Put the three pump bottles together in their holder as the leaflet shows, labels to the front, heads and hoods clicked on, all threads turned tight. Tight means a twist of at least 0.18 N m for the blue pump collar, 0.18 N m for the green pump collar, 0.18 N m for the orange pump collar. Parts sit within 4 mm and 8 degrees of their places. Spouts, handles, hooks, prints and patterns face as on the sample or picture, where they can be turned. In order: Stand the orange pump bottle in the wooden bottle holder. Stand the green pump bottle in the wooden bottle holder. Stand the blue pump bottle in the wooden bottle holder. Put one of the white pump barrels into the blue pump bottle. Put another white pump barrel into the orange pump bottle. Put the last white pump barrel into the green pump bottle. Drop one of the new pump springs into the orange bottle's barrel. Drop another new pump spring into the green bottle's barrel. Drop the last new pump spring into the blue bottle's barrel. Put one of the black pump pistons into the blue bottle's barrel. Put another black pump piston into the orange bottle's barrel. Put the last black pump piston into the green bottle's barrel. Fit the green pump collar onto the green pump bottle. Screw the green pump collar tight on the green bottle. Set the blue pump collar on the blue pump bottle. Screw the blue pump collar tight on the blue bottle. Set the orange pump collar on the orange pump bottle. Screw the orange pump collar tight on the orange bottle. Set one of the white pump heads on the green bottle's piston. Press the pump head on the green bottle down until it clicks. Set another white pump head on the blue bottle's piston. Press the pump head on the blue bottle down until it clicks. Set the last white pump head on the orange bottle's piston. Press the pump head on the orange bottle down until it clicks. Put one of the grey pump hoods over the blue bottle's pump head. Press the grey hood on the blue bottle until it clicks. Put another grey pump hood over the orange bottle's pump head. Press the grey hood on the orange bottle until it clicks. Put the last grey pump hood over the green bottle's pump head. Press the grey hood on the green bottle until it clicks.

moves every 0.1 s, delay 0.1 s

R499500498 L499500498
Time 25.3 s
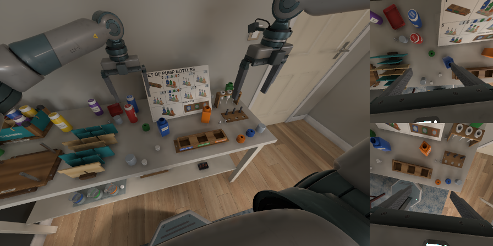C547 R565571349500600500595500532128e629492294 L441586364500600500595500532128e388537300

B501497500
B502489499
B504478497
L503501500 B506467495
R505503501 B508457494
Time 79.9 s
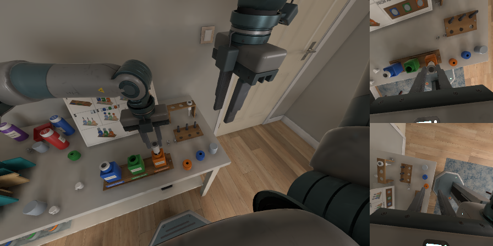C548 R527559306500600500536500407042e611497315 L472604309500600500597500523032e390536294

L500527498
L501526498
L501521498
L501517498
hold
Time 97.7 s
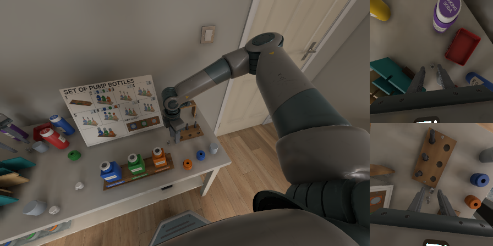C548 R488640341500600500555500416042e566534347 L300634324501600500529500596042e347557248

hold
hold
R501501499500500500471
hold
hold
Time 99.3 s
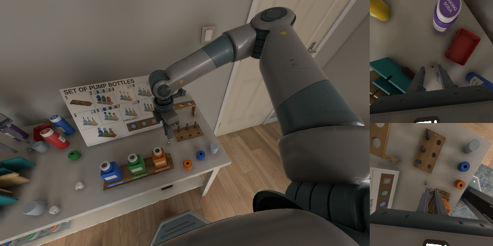C548 R482616330500600500554500416015e562520344 L300634324501600500529500596042e347558248

R480439458
R481443458
R481451458e474475487
R483470461e473485491
R487491466e474496496
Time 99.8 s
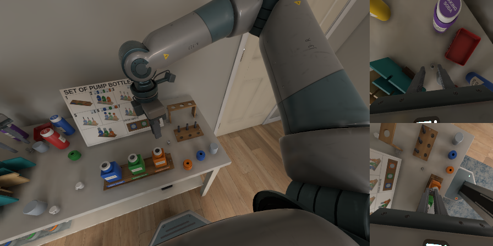C548 R474594314500600500554500416015e554504337 L300634325501600500529500596042e347558248

R494513477
R501528489
R506534498
R508531502
R506522501
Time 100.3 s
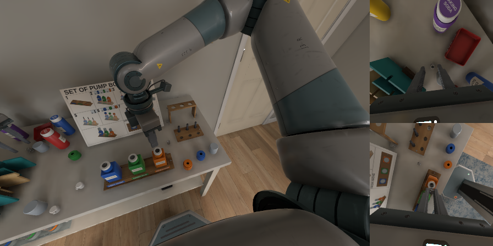C548 R472600308500600500554500416015e547503336 L301634325501600499529500596042e348558248

R504512500
hold
hold
hold
R501506499
R501511498
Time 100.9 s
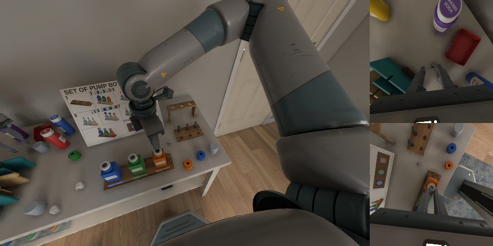C548 R473604309500600500555500416015e547507338 L300634324501600500529500596042e348558248

R501515498
R500516498
R500516499
R501515498
R501514499
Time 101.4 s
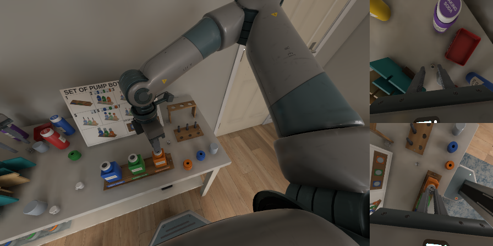C548 R473609309500600500554500416015e545511340 L300634324501600500529500596042e348558248

R501512499
R501509498
Re499510504
hold
hold
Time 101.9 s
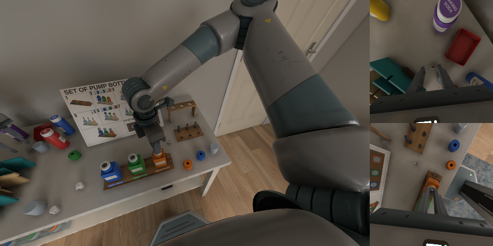C548 R473613308500600500554500416015e544513340 L300634324501600500529500596042e348558248

hold
hold
hold
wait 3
R500501498500500500527
hold
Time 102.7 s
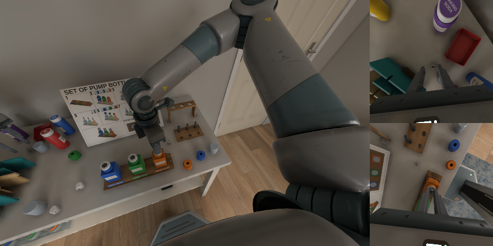C548 R473613308500600500554500416020e544512340 L300634324501600500529500596042e348558248

hold
hold
R501495500
R502485502
R505479511
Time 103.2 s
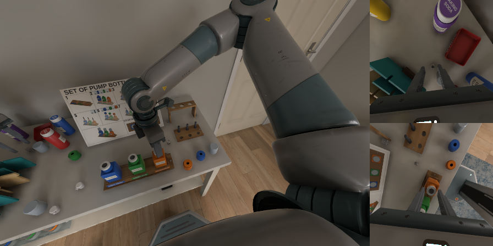C548 R473613308500600500555500416042e544512340 L300634324501600500529500596042e348558248

R508480524
R509494538
R507512550
R505532554e514538515
R506547554
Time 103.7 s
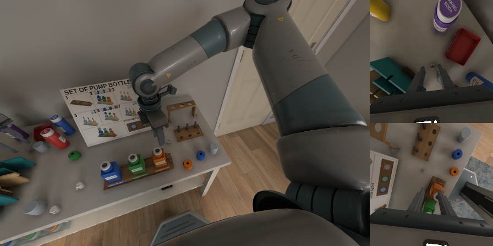C548 R475609321500600499555499416042e552512341 L300634325500600500529500596042e347558249

R508553546
R511553534
R512548523
R512540514
R509530508
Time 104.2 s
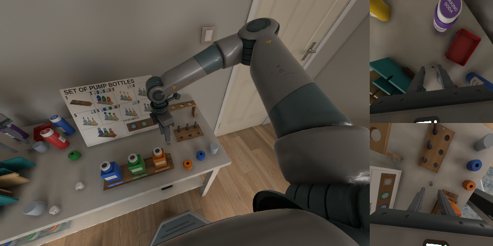C548 R478628336501600499554499416042e557526345 L300634324500600500529500596042e347558248

hold
R503509501
hold
R502501499
hold
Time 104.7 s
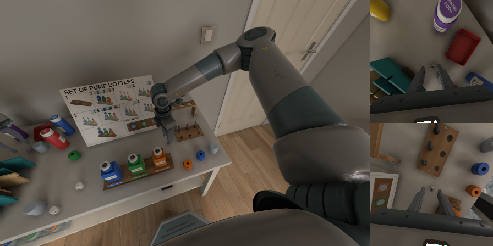C548 R479634338500600500555500416042e558531347 L300634324501600500529500596042e347558248

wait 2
R500508498e492511502
R500516497
R500521497
R500521498
R501515499
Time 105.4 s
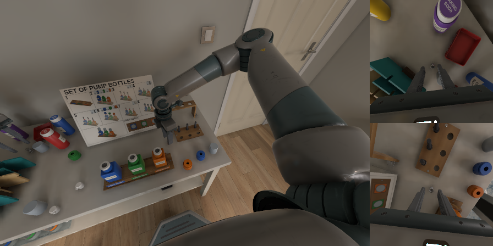C548 R479637338500600500554500416042e557532347 L300634324501600500529500596042e347558248

hold
hold
hold
hold
R501501498501500501471
hold
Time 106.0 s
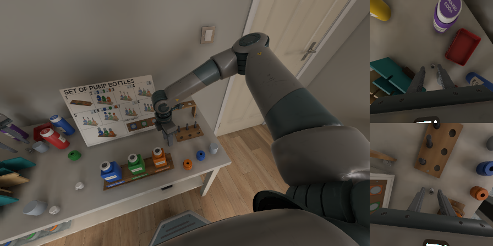C548 R479641338500600500555500416042e556535347 L300634324501600500529500596042e347557248

hold
R501500499500500500500
R501496498
R500487498
R497475493
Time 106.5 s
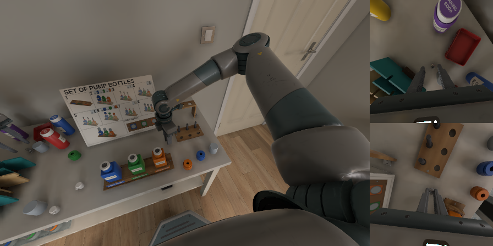C548 R479641338500600500555500416015e556534347 L300634324501600500529500596042e347557248

R494462486
R489452477e488477495
R483446469e480471492
R479444463
R476444460
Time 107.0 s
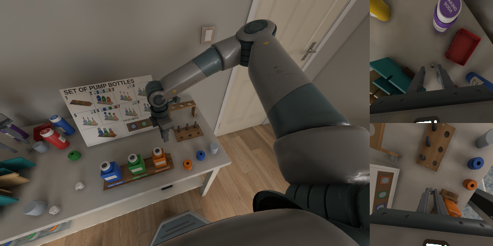C548 R476626332500600500555501416015e555525345 L300634324501600499529500596042e347558248

R474445459
R473446459
R470447459
R466449459e461476483
R462454458
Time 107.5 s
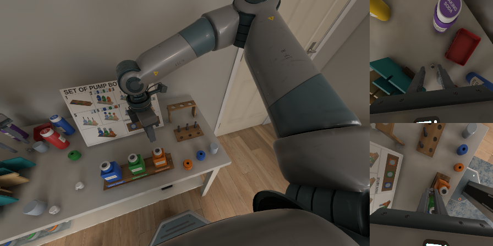C548 R466605318500600501554501416015e544510339 L300634324501600499529500596042e348557248

R459462457
R461476459
R467493465
R479511476
R491526488
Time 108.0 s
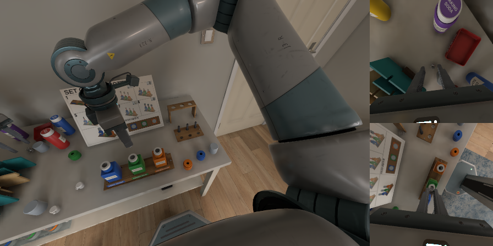C548 R451592303500600501555500416015e528501331 L300634325501600500529500596042e348558249

R501533497
R506533501e496527512
R507525502500500500500
R504515501
hold
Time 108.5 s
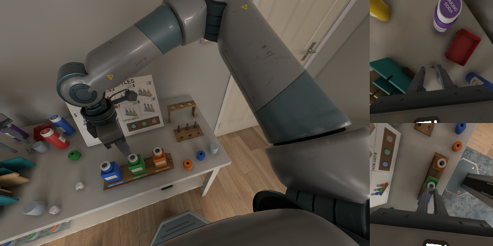C548 R449602300500600500555500416015e523506331 L300634324500600499529500596042e348557248

hold
hold
hold
R502506499 L513507503
R502511499 L514514504501502501500
R502515500 L515519504
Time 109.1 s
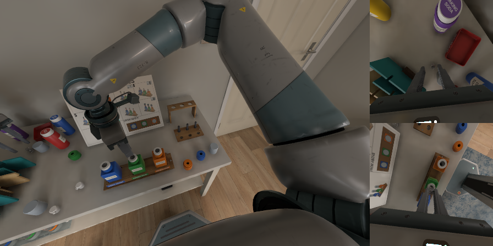C548 R450604301500600500555500416015e523507332 L301635325500600500529500596042e348558249

R501516500 L513519503
R501516499 L511513501
R501516498 L509507500
R501514498 L509502500
R501512498
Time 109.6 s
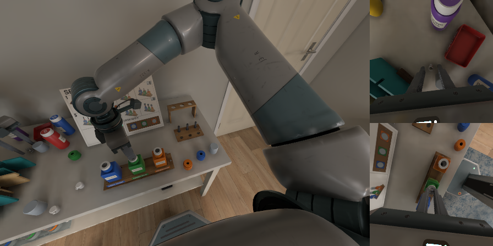C548 R450610301500600500555500416015e521510333 L302641326500600500529500596042e348561248

hold
R501505499
L509499501500503500500
hold
hold
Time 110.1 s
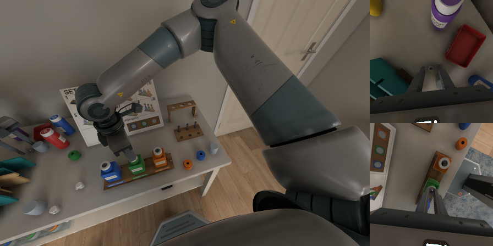C548 R450613301500600500555500416015e521512334 L302641325500600500529500596042e348561248

hold
R501500498500500501527 L510499500500502500471
hold
hold
R501501499500500500500
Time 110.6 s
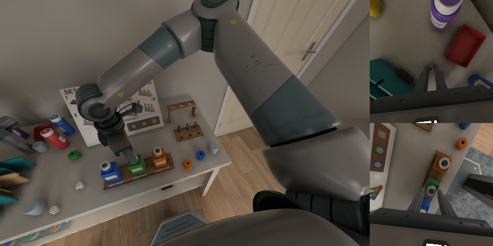C548 R450613301500600500555500416042e521512334 L302641325500600500530500596015e348561249

R501499499 L509498500
R502490500 L509490500
R505479503 L508479497
R514472513 L506462490501500500500
R525472524 L508449482
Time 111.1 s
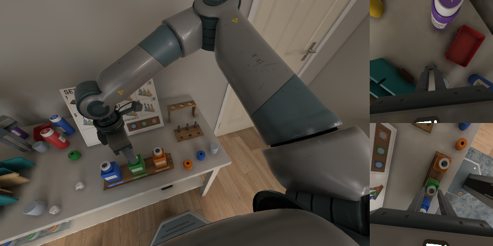C548 R450610301500600500555500416042e522511333 L302639325500600500530500596015e348560248

R536479538e550502516 L518442474
R544489548e557509519 L530441471
R548498554e560517520 L542445469
R550503556e559521518 L549450469
R550506557e557524516 L557455471
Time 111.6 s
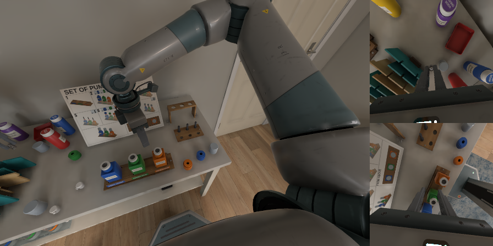C548 R462603316500600500555500416042e541508338 L308618317499600501530499595015e341551232

R550507557e555524513 L563459474
R551509557e552525510 L567463476
R552511556 L570466478
R552514554 L572468480499500499500e502490506
R552519553 L573469481e502490509
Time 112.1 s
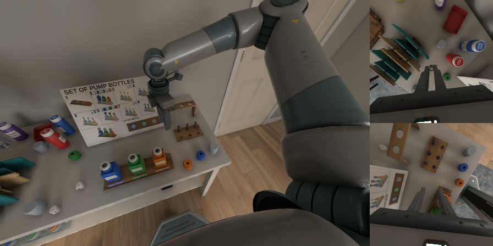C548 R481605339500600500555500416042e565514342 L331602307499600501530499595015e338546217

R551526550 L574472482e503489516
R548532546 L575474483e504488521
R540538536 L576476484
R530541526 L577478485
R521538516 L578479486
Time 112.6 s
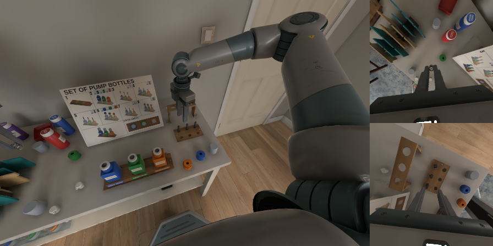C548 R501617359500600499555500416042e584525342 L361590300498600501530500596015e338540216

R513533510 L578482486
R508522505 L579484486
L579487487e513483548
L580490487
L581494487
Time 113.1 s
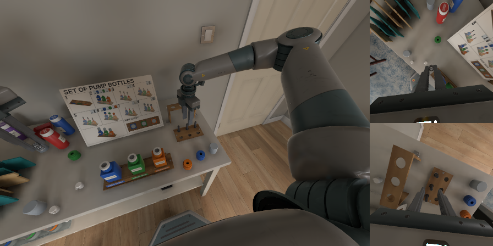C548 R505627363500600500555500416042e586530343 L391584295498600501530500596015e341534227

L581501488
L579509489
L571521491e524498559
L559532492
L539541496
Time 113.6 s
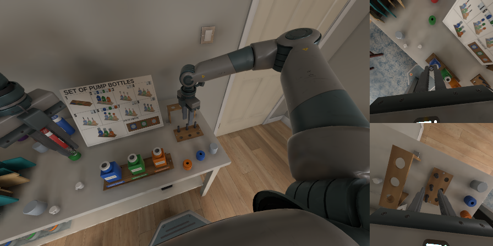C548 R505627363500600500555500416042e586531343 L416585292498600501530500596015e347529243

L519545499
L505542501
L498535502
L497523501
hold
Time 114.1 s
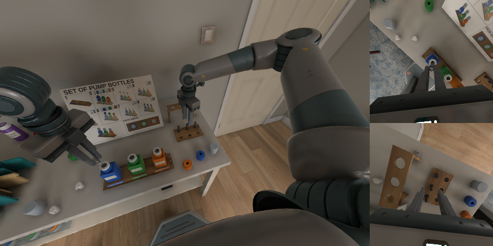C548 R505627363500600500555500416042e586531343 L425602291499600500530500596015e350538252

hold
hold
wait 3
L502500500
L503500500
hold
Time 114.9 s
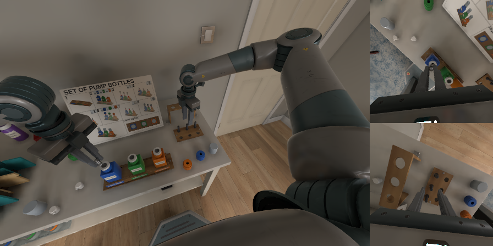C548 R505627363500600500555500416042e586531343 L424604292499600500530500596015e349538251

hold
hold
hold
R500508498 L503505500
R500515498 L504511501
R500521498 L504515502e502512508
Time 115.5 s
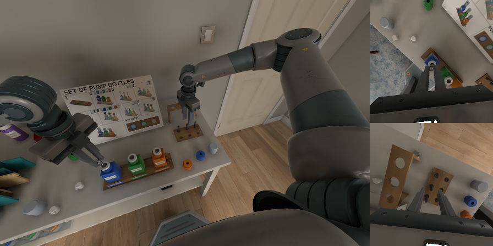C548 R505628363500600500555500416042e586531343 L425604292499600500530500596015e350539252

R500522499 L503516501
R500520498e483516507 L502515500
R500518498 L502514499
R501512498 L501513498
L501512498
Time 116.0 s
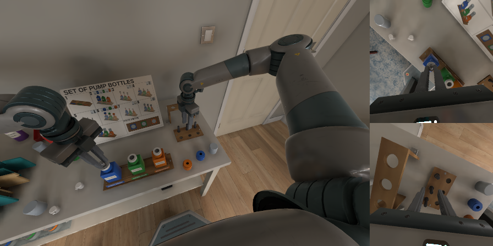C548 R505636362500600500555500416042e584535344 L425611293499600500530500595015e350542253

R501503499 L501509498
hold
hold
hold
hold
R500501498500501499466 L502500499500500500510
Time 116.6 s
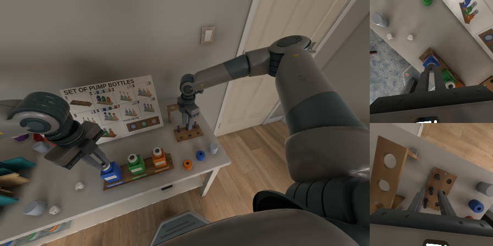C548 R505637362500600500555500416042e584535344 L425613293499600500530500596015e350544253

hold
hold
R500500499500500500500
hold
R501500499
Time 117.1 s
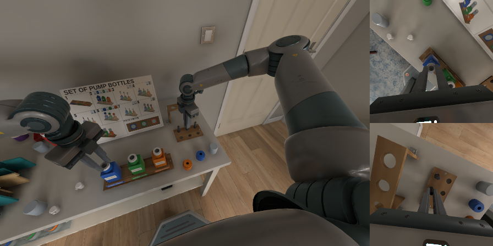C548 R505637362501600500554500416011e583535344 L425613293499600500530500596025e350544253

R501496498500500500497 L501495499500499500500
R500488497 L500485500500498500500
R496476491 L493475503500494500500
R490465482 L481469507500490500500
R482459470 L467472514500484500500
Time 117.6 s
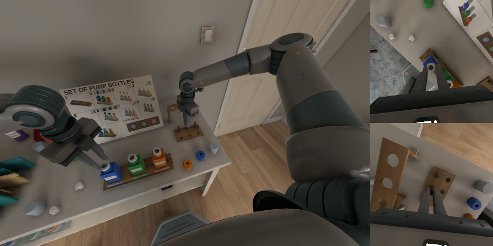C548 R503631361500600500554500416011e584532343 L423607294499600500525500597025e349540251

R474456460 L455481521500480500500
R468456453e467476501 L446493528500478500500e491504480
R465458450e462474500 L443503533500477500500
R462460450 L443511536500477500500
R461461450 L445517538501476500500
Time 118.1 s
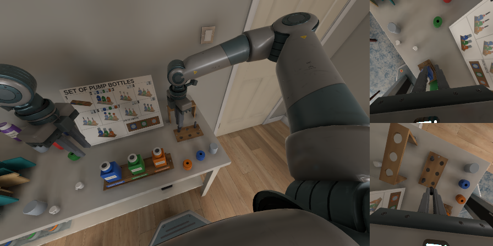C548 R493616346500600500554500416011e577522343 L406603304500600499500501600025e345539243

R458461452 L446523539501476501500
R456461454 L447526539501476501500
R452462455e446480494 L448527537501477501500
R450463457 L450526535501478501500
R448465459 L455522530501480501500
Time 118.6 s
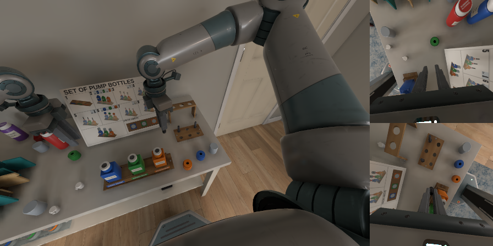C548 R474599327501600500554500416011e556508339 L383612320501600499466501594025e344545241

R445467460500499501500 L464516524501484501500
R443471461 L476510516501489501500
R442474461e437495484 L488504509
R441478460e436497482
R441482458
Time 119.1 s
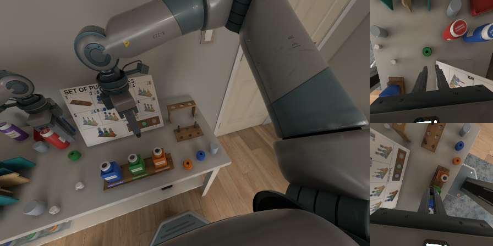C548 R454588314501600500555500416011e537501334 L373616326500600500452500588025e345547242

R441488456
R441495455
R445504456
R452513460
R466523468
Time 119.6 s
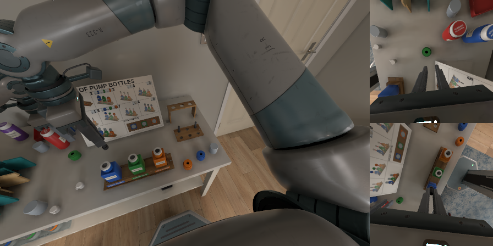C548 R431585298501600500555500416011e513499323 L373617327500600500452500588025e345548242

R482531481e473526498
R495535492
R503533500
R505526502
R504516501 L501500499
